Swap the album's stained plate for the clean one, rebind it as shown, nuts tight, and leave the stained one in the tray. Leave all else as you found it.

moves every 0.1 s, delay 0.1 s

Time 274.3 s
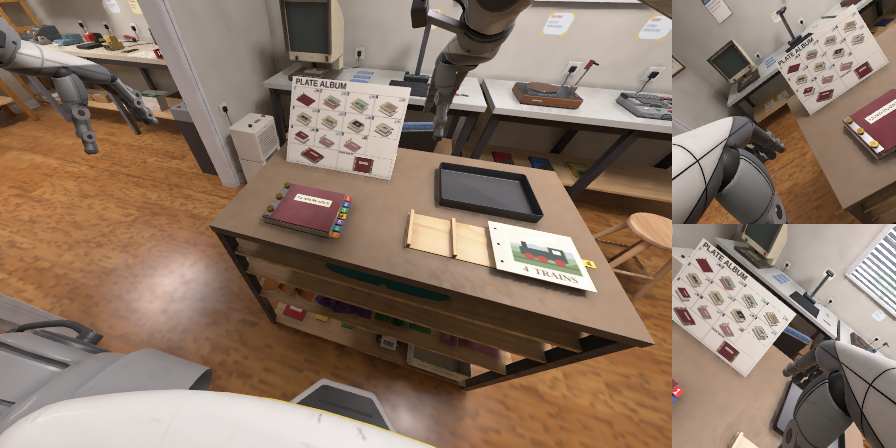C547 R548548367500600500523500597104t509490633i525612635m507613635r489613631e617517301 L399551357500600500477500403104t509510633i525388635m506387635r489387631e352558280 E514548

hold
B499503499
B495512496
B489527492
B484540488
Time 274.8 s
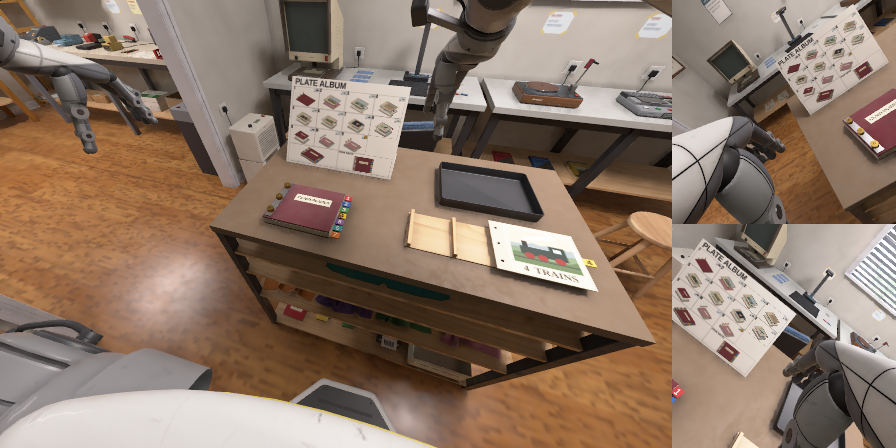C547 R547548367500600500523500597104t509490633i525612635m507613635r489613631e615517301 L398550357500600500477500403104t509510633i525388635m506387635r489387631e351558280 E514548

B481546486
B482544486
B485535489
B492520494
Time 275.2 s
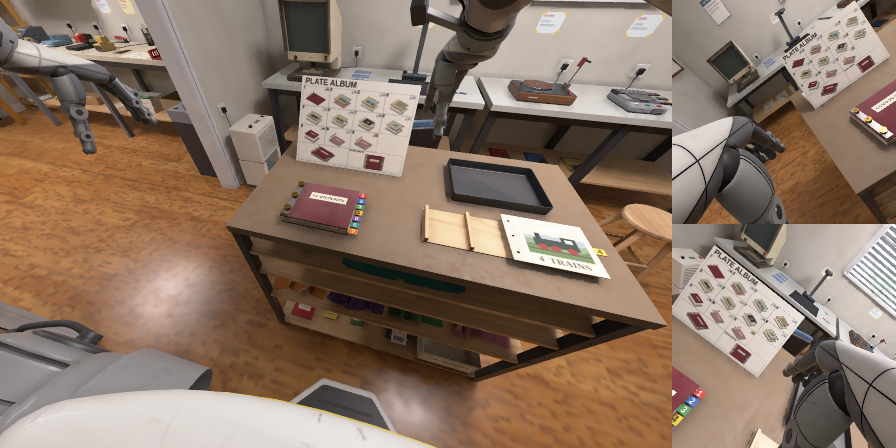C547 R548548367501600500523500597104t509490633i525612635m507613635r489613631e618516301 L399551357501600500477500403104t509510633i525388635m506387635r489387631e354558280 E514548

hold
hold
hold
hold
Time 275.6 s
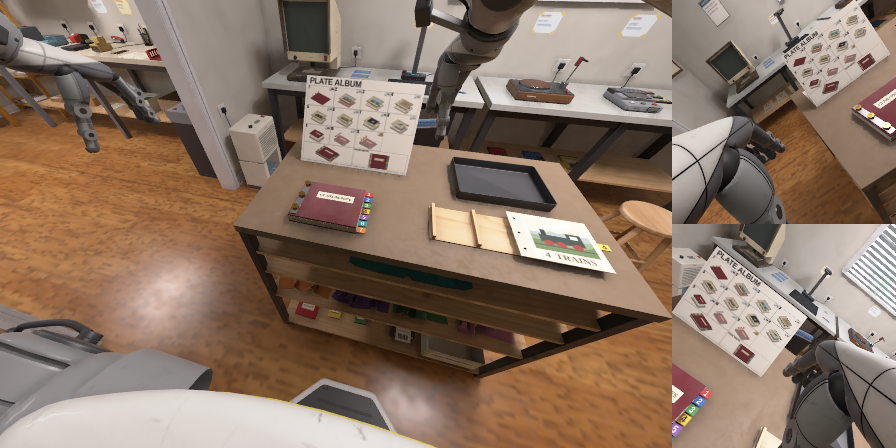C547 R549548368500600500523500597104t509490633i525612635m507613635r489613631e617517300 L400550358500600500477500403104t509510633i525388635m506387635r489387631e352557280 E514548

hold
hold
hold
hold
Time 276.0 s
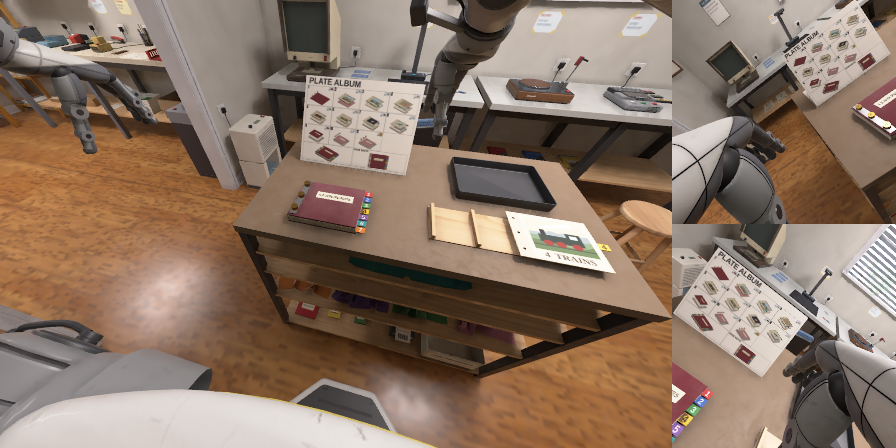C547 R547548367500600500523500597104t509490633i525612635m507613635r489613631e617517301 L398551357500600500477500403104t509510633i525388635m506387635r489387631e353558280 E514548

hold
hold
E497499
E481492
